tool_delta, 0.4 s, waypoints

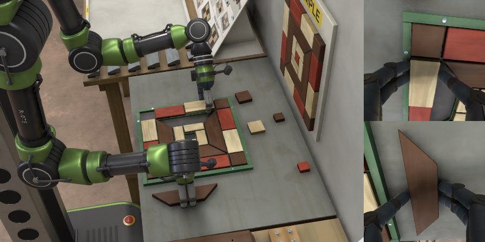R -73 1087 847, 0 100 0, 15 0 -99, 45, tips 0 -32 145, 12 30 146, -12 30 147. L -4 1078 1196, 0 100 0, 14 0 -99, 44, tips 0 30 146, 12 -30 147, -12 -31 147. Base. Camera 1107, -5 69 72, 100 8 0

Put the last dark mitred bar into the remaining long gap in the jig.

R500500500500500500483t500507499i500494499m500495500 L500500500500500500511t500506500i500495500m500495500 B500500500
